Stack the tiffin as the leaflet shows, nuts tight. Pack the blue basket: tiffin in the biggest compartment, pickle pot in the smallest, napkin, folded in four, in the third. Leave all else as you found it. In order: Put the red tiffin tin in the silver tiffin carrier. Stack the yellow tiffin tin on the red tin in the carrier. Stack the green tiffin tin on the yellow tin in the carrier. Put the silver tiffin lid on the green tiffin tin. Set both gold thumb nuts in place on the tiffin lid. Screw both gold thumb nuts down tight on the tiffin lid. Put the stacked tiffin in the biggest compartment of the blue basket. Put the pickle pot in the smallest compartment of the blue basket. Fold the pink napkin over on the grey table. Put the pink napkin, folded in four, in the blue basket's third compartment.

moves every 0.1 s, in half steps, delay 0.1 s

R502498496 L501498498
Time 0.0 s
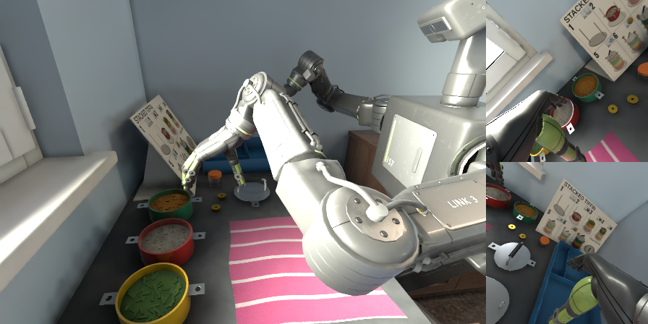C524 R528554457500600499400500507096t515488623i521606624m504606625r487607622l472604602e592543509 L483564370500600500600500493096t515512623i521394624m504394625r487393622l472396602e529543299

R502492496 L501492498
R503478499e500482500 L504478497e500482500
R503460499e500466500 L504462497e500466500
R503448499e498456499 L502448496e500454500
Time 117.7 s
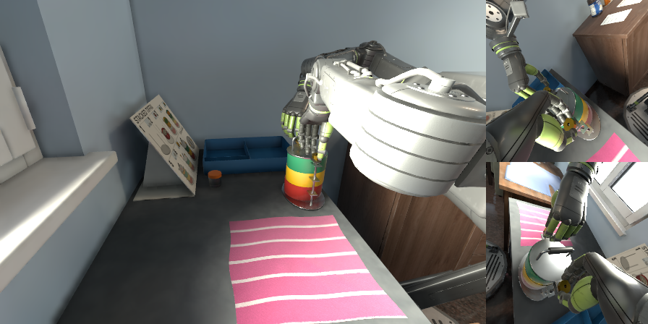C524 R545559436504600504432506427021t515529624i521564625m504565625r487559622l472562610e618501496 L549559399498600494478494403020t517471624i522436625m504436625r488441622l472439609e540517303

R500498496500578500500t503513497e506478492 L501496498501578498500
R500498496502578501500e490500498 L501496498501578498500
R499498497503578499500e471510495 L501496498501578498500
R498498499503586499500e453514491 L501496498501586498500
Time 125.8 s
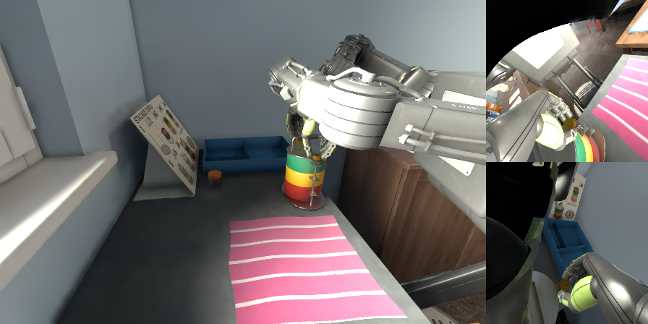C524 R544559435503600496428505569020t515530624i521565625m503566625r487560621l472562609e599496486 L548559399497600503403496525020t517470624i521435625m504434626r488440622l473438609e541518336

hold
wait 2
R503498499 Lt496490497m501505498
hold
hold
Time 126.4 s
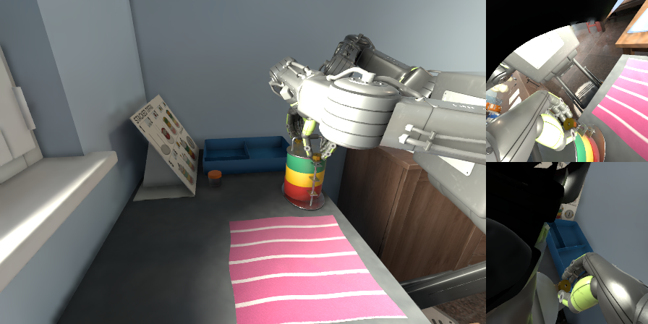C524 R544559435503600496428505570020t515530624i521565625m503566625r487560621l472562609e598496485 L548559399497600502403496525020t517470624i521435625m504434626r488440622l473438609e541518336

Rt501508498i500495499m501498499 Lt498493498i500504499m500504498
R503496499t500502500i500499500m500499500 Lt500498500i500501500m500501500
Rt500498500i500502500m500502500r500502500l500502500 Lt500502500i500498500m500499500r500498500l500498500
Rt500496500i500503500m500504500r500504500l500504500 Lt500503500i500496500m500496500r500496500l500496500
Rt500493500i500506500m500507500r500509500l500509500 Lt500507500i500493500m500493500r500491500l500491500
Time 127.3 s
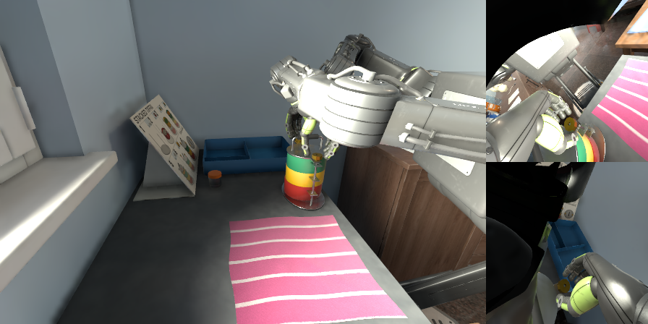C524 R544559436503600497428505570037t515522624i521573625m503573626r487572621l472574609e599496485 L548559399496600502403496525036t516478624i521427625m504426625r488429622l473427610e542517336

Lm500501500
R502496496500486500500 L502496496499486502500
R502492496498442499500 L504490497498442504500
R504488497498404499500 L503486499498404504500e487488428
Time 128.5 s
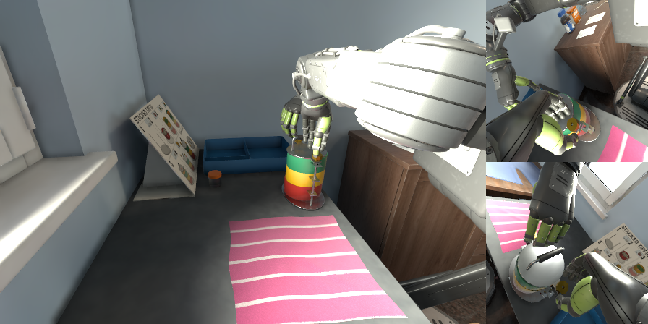C524 R545556436505600503422505437037t515521624i521573625m504573625r487573621l472575609e618511499 L549556399496600494464493407037t515479624i521427625m504427625r487426622l473424609e542506306

R503500499500416500500 L501498498502416501500e545400503
R503498499502418501500 L501498498501418498500
R503498499502418501500 L500498500501418498500
R502498501500418500500 L500500500502418501500e551422551
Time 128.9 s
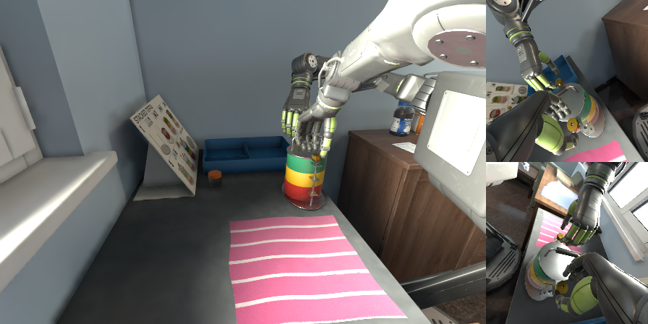C524 R545556436502600505474505404037t515521624i521573625m504573625r487573621l472575609e610515497 L549556399500600494526494404037t515479624i521427625m504427625r487426622l473424609e551486305

R502498501500418500500 L502500501501416503500e540444556
R502498501501406503500 L503498499500404500500e519476564
R500498500501392503500 L500496500502390501500
R498498499500384500500e423496446 L498498499502382501500
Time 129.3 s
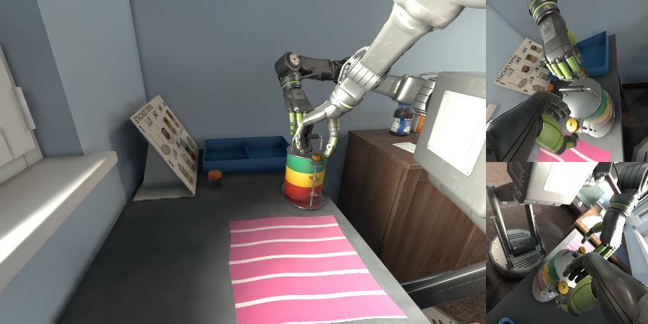C524 R545556437498600505537505407037t515521624i521573625m504573625r487573621l472575609e598516492 L549556400503600496578495438037t515479624i521427625m504427625r487426622l473424609e558474317

R500498500503382499500e433484444 L500498500501382503500e520498598
R500498500502384501500e449452443 L502498501499382502500e480548581
R498498499502388501500e466426444 L503498499500388500500e452584566
R500496500502426501500e485442462 L503498495500426500500e462566539
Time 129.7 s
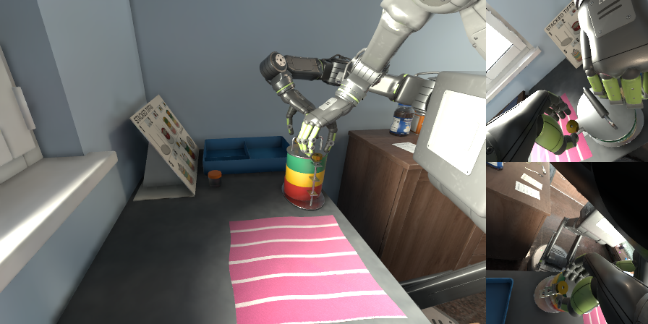C524 R545557437495600501595505468037t515521624i521573625m504573625r487573621l472575609e584511480 L548556400503600501598497520037t515479624i521427625m504427625r487426622l473424609e561475336

L503498495500470500500
R503498499500496500500
hold
R501498498
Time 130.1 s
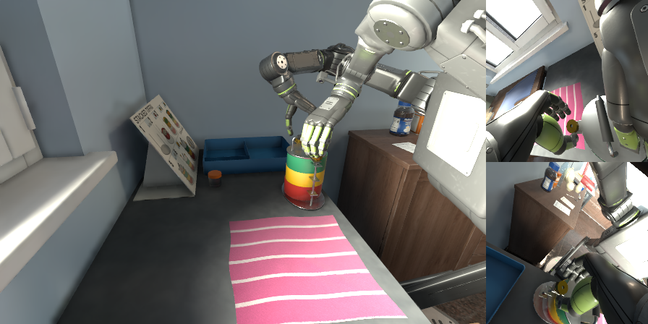C524 R545556437495600499600505501037t515521624i521573625m504573625r487573621l472575609e582504475 L548556400503600502586497551037t515479624i521427625m504427625r487426622l473424609e556483341

Rt500505500i500495500m500495500r500496500l501495500 L501500498501500498500t500496500i500504500m500504500r500505500l500503500
R500504496t500502500i500499500m500499500r500494500l501494500 L501506498502500496500t500497500i500503500m500502500r500506500l500506500e491512500
R500510496502500501500t500506499i500497499m500498499l500494500e498494495 L503512499502500496500t500495500r500506500l500506500e485522499
R501510498t500503500i500495500m500495500r500496500l500495500e499488493 L503512499t500496500i500505500m500505500r500505500l500504500e482526500
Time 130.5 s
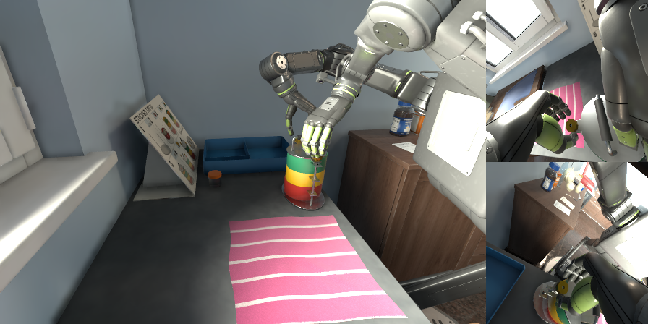C524 R544557437495600499600505501032t515524624i521570625m504570625r487570621l473571609e582504475 L548557400504600502586495551032t515477624i521430625m504430625r487430622l473427609e556484341

R501506498i500496500r500496500l500495500e500490496 L503508499501500498500m500505500r500505500l500505500e487522500
Rt500502501i500496500r500496500e499494497 L503504499t500497500i500505500m500505500r500504500l500505500e489518499
R503500499500506500500t500503501i500495500m501500500 L504500497500504500500t500496500i500505500m500499500e486522496
R504498497500544500500t500504500 L504500497500544500500i501500500m500499500e472532469
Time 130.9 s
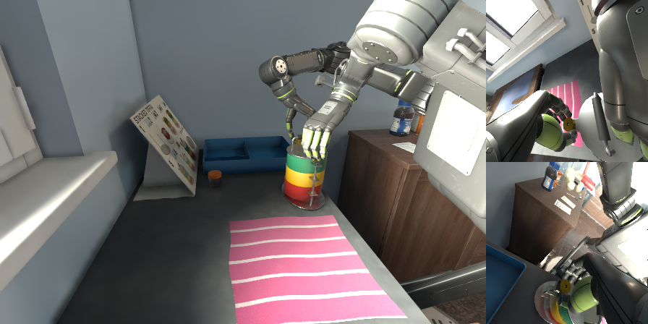C524 R544559437495600500600505501025t515527624i521566625m503567626r487564621l473565609e582502474 L548559400505600503586494551024t515473624i521434625m504433625r488436622l473434610e553489340

R504498497500590500500t500501500i499500500m500498500r500497500l500498500 L504500500503590499500t500499500i500502500m500501500r500503500l500503500
R503498495500612500500t501506498i499499499m500496499 L505498498503612499500t500495498i500504498m500504499e465530415
R504498495500616500500t502511497i499496498m500495498 L506498496502616501500t500490497i499507498m500505499
R504498495501616503500t501512496i500493498 L507498494502616501500t500489497i500507498
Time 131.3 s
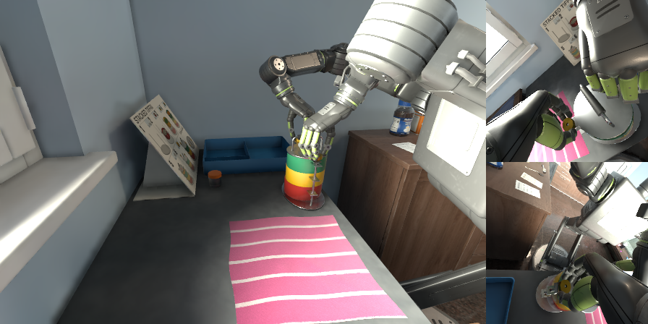C524 R545559437496600503586505449022t515529624i521565625m504567626r487561621l473563609e587503481 L549559401507600500600493498021t516471624i521435626m504433625r488439622l472437610e546495329

R503498495499616502500t501509498i500495499e578506554 L505496494503616499500t499490497i500507498r500501500l500501500
R503498495500608500500t500507498m500497499 L503498493503608499500m501505498
R501498494500600500500t500506498i499496499e572494534 L503498495503600499500
R500498496499594502500 L501498494503594499500i499507498
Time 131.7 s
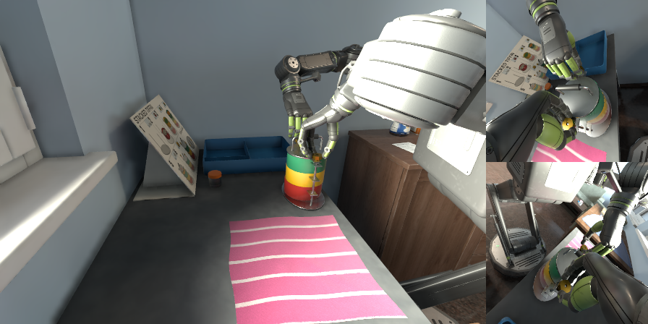C524 R545559437499600506519506402021t515529624i521564625m504566625r487560621l473563609e603504492 L550559400504600495565494425019t517469624i521436625m503433625r488440622l472438610e542504309

R500498496499592502500t501507498 L500496496503592499500
R500498496500590500500e553486514 L500496496503590499500e494542489
R500498496500584500500t501509498 L500496496503584499500e494530504
R500496496499580502500t501510498i500495499 L500496496503580499500
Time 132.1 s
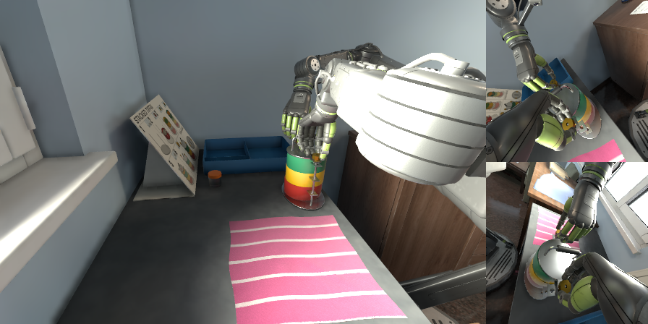C524 R545559436503600505452506413021t515529624i521564625m504566625r487560621l473563609e616502496 L550559399500600494503494400019t517469624i521436625m504434625r488440622l472438610e541514302

R500498496500576500500t501509498 L499496497501578498500
R500498496500576500500t501510497m500496499e507484494 L499496497501576498500
R499498497500576500500t502509498i500496499m500497499e494504499 L499494497503576499500e493522548
R501498498500578500500t502510498i499495499m500496499e479516501 L499494497503576499500t497490498
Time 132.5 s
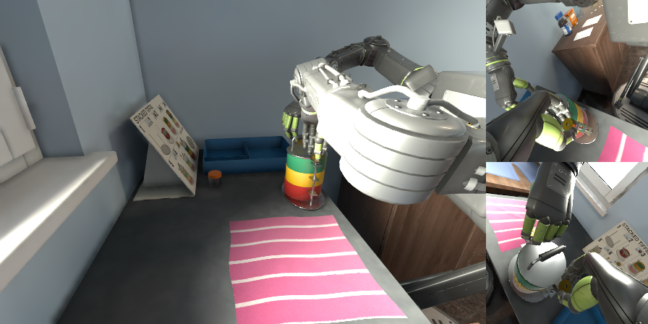C524 R545559436505600503412506452021t514529624i521564625m504566625r487560621l473563609e621497495 L549559398498600495448495415019t517469624i521436625m504434625r488440622l472438610e539522308

R500498500500584500500t502511497i499495498e459516494 L498494499500582500500
R498498499500594500500i499494498e439512485 L498494499500594500500
R498498499500602500500 L498496499502602501500
R498498499500610500500 L500496500502610501500e515468591
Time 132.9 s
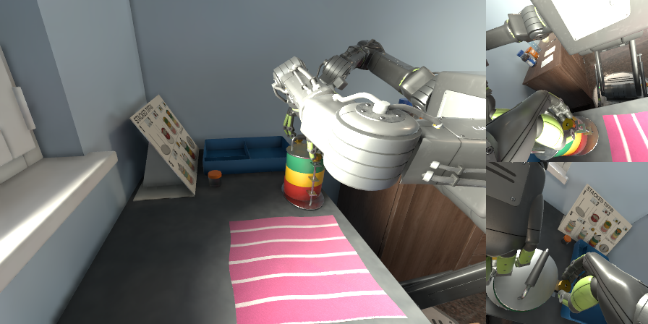C524 R545559435505600500401505513020t515530624i521564625m503566625r487560621l473563609e613500494 L548559398496600498408495461019t516469624i521437625m504434625r488440622l472438610e538524321

R500496500502598501500 L502494501500598500500e519446582
R502496501502556501500 L502494501498556499500
Rt502508498i500495498
Rt501506499i500496499 L504496500500502500500
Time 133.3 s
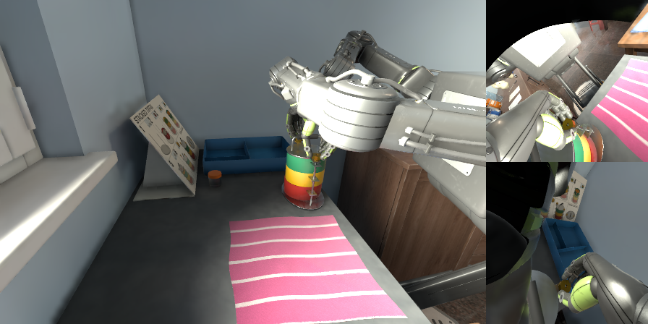C524 R544559436503600497428505569020t515530624i521564625m503566626r487560621l473563609e599493484 L548559398496600502403496524019t516469624i521437625m504434625r488440622l472438610e541518336

Rm501497499 Lt498491497i500505499
Rt500504499i500497499m501498499 Lt499495498i500503499m500503499
Rt500501500i500499500m500499500 L503494499t500499500i500501500m500501500
Rt500499500i500502500m499502500r500502500l500502500 Lt500502500i500498500m500498500r500498500l500498500
Rt500496500i500504500m499504500r500504500l500504500 Lt500503500i500496500m500496500r500496500l500496500
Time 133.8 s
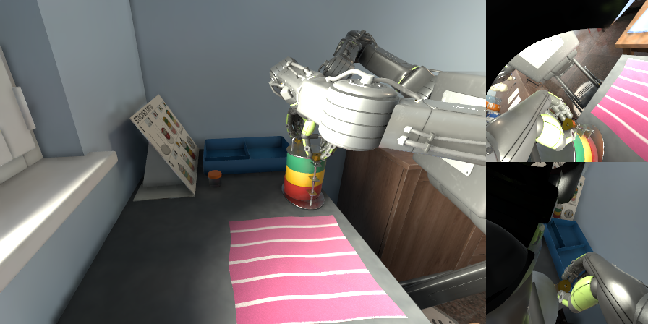C524 R544559436504600497429505570022t515529624i521565625m504567626r487560621l473563609e599493484 L548559398496600502403496525020t516470624i521436625m504433625r488440622l472438610e541518336

Rt500493500i500507500m500507500r500511500l500510500 Lt499509500i500492500m500492500r500488500l500488500
Rt500493500i500507500r500511500l500511500 Lt499509500i499492500m500495500l500488500
Ri500504500m501503500 Lt499506500i500495500r500491500
hold
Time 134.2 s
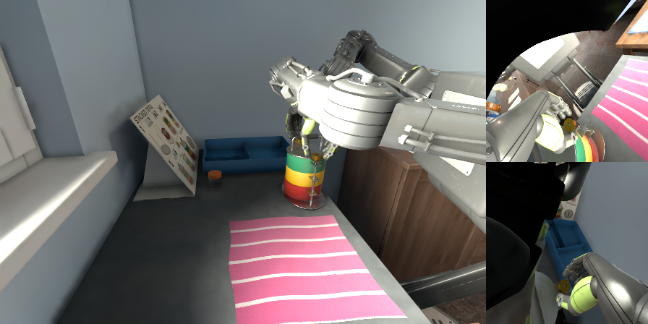C524 R544559436504600497429505570035t515523624i521572625m503573626r487570621l472572609e599493484 L548559399496600502403496525035t515478624i521429625m504427626r488430622l472428610e541518336

hold
R502496496
R502494496500484500500 L501494498499482502500
R502490496498438499500 L503488499499438502500t500499500e491492454
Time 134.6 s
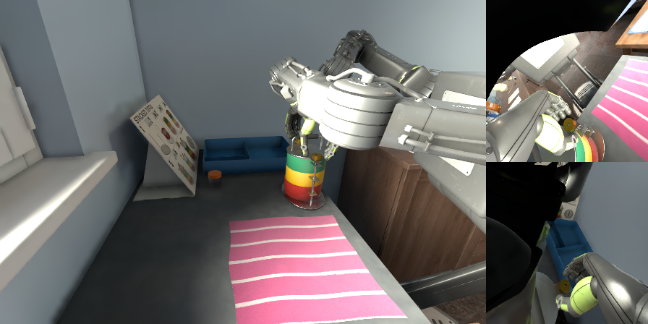C524 R544559435504600497428505569037t515521624i521573625m504574626r487573621l473575609e599493484 L548559399496600501403496523038t515480624i521427625m504427625r487426622l472425610e541518336

R504488497498402499500 L505486498499402502500e487486419
R504488497500396500500 L505486498499394502500e491482412
R504488497499400502500 L504488500500400500500e497484412
R504492497497404501500 L503492499501404498500e502480421
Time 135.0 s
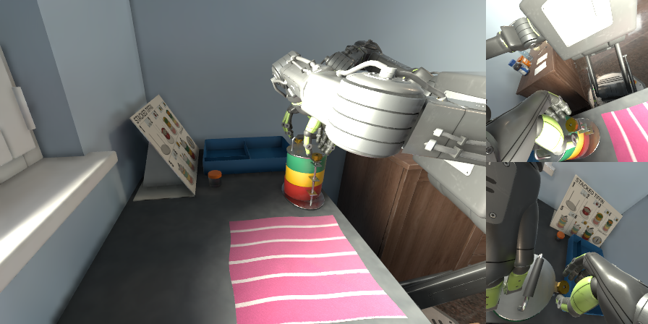C524 R545557435506600500401506510037t515521624i521573625m504574626r487573621l473575609e611500494 L549556399494600497410494458037t515479624i521427625m504427625r487426622l472425610e539515323

R503496499499406502500 L503498499501408498500e508468431
R501498498499408502500 L503498499500410500500
R503498499500410500500 L503498499500410500500
R502496501500410500500e479540503 L502498501500408500500
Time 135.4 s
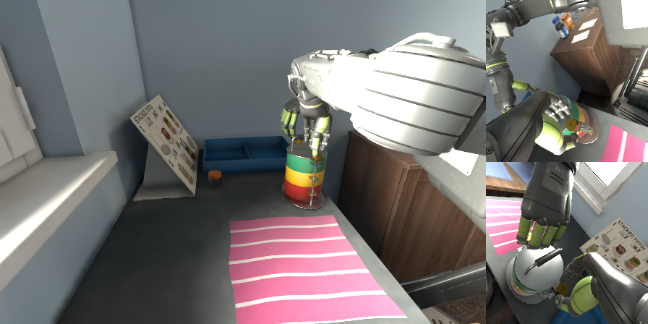C524 R545556435505600503417506444037t515521624i521573625m504574626r487573621l473575609e619508498 L549556399498600495457494410037t515479624i521427625m504427625r487426622l472425610e541509308

R502498501499412502500e464552501 L502498501500412500500e535410486
R504500502499416502500 L504498502500416500500
R502498501500418500500 L504498502500418500500e549402523
R503498499502418501500 L503500499500418500500
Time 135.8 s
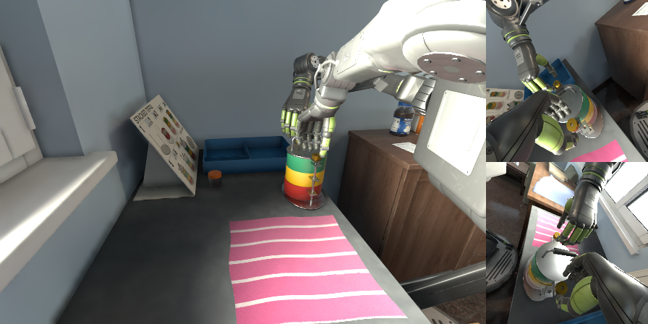C524 R545556436502600505466505406037t515521624i521573625m504574626r487573621l473575609e613516498 L549556400501600494519494402037t515479624i521427625m504427625r487426622l472425610e548491304

R501498498502418501500 L501498498500418500500
R501498498500416500500 L501498498500416500500e536448555
R500498500500406500500 L500498500500404500500e519474564
R500498500500392500500e429490453 L500498500500390500500
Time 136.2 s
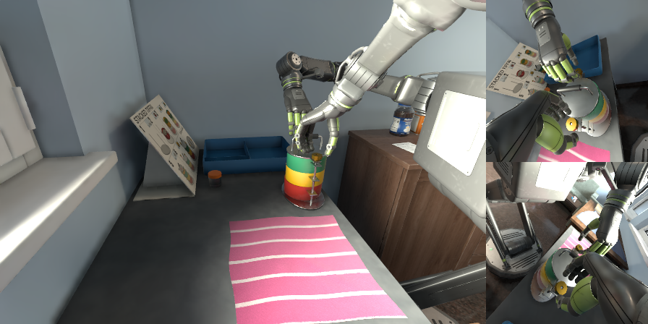C524 R545556436499600505528505404037t515521624i521573625m504574626r487573621l473575609e600517493 L549556400504600496572494431037t515479624i521427625m504427625r487426622l472425610e558475313

R500498500500384500500 L500498500499384502500
R502498501500382500500e435482445 L502496501499382502500e521498596
R500498500502384501500e451450444 L504496502499382502500e477548582
R498496499502388501500e466424444 L503498499500388500500e451584567
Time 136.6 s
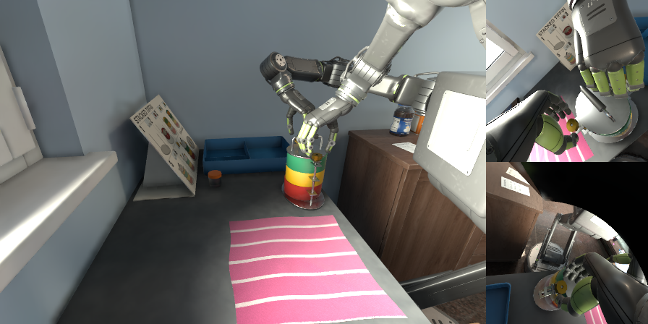C524 R545556437496600501591504458037t515521624i521573625m504574626r487573621l473575609e586515483 L549556401505600501600495509037t515479624i521427625m504427625r487426622l472425610e563472332

R498496499502426501500e485442462 L502500496500426500500e461566541
R501498498500472500500 L504500495498470499500
hold
L504498500501500498500
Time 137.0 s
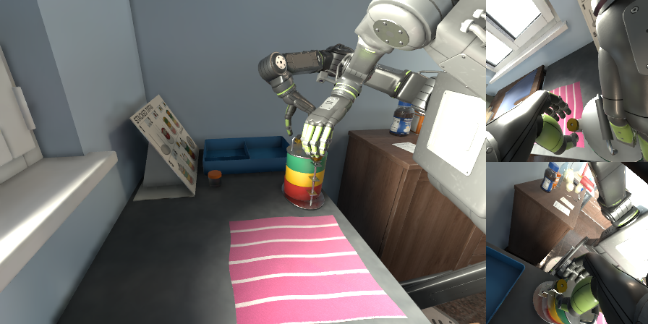C524 R544556436495600500600505501037t515521624i521573625m504574626r487573621l473576609e581504475 L549556400504600502586496551037t515479624i521427625m504427625r487426622l472425610e556483341

hold
Rt500505500i500496500m500494499r500496500l500495500 L499500497t500496500i500504500m500505500r500505500l500504500
R501504498t500503500m500497499r500495500e501496498 L499506497t500497500m500503500r500506500l500505500e491512500
R502508501502500501500t500506499i500498500r500495500l500495500e503492499 L498512499501500498500t500495499r500506500l500505500e485522499
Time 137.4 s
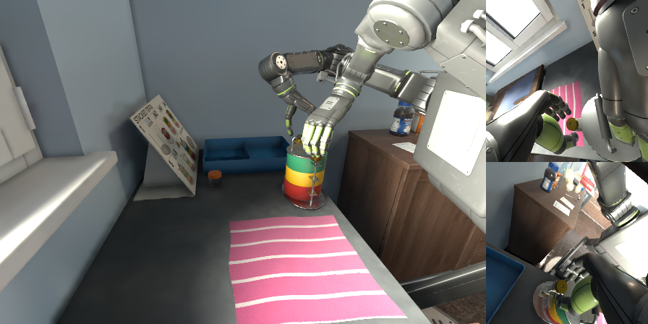C524 R544557437495600500600505500033t515523624i521571625m504571625r487571621l472573609e581505475 L549556401504600503586495551033t515477624i521429625m504429625r487429622l472427610e556483341

R502508501t500504500i500496500m500495500r500496500l500495500e503492499 L498512499t500496500i500505500m500505500r500506500l500505500e485524499
R503506499i500496500m500496500r500496500l500495500e501492498 L499508497r500505500l500505500e487522500
R504504497i500496500m500496500r500496500l500495500e501496498 L501504498t500498501i500505500m500505500r500504500l500505500e489518499
R503500499500504500500t500503500i500496500m500501500r500496500e502498501 L503502499500506500500t500497500i500504500m500501500e486522496
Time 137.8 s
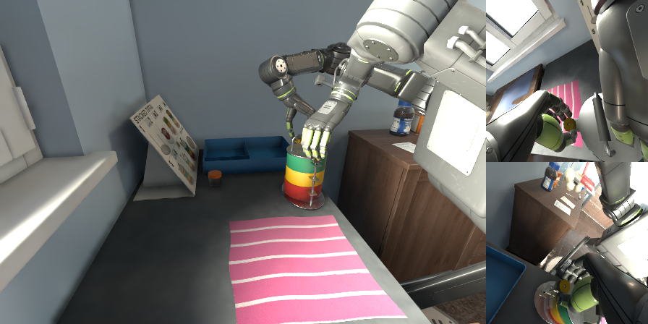C524 R544559437495600500600505501024t515528624i521567625m504567625r487566621l472567609e582503475 L548559401505600503586494551024t515473624i521434625m504434626r488436622l472433610e553488341

R503500499500544500500t500504500i500496500l500499500e513502515 L505500498502544501500t500496500i499500500e472532469
R504500497499590502500t500502500i499500500m500499500r500498500l500499500 L507500499503588499500t500497499i499502499m500502499r500503500l500503500
R504498495499612502500t501506498i499498499 L507500499503612499500t500493498i499505498m500504499e465530415
R505498494500616500500t502510497i499495498m500496499 L508498497502618501500t500489497i500509498m500505499
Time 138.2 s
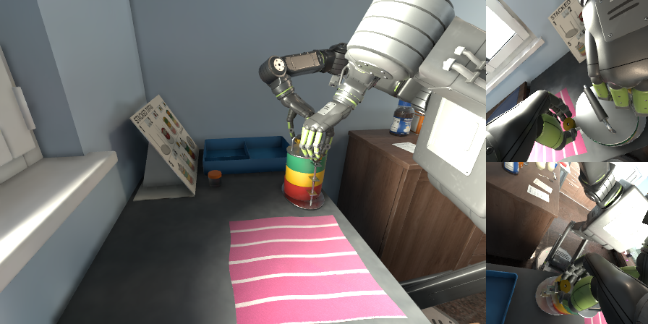C524 R545559437495600502591506459023t515529624i521565625m504567625r487562621l472564609e585503478 L549559401506600501599494510022t516471624i521434625m504434626r488439622l472437610e548493334

R505498494500618500500 L507498494502618501500i500508498m501505498
R503498493500614500500t501508498r500498500l500498500e576504551 L507498494502614501500t499490497i500508498m501506498r500501500l500501500
R501498498500484500500m500498500e488500492 L501498498500486500500
R501498498500438500500t501509498i500496499
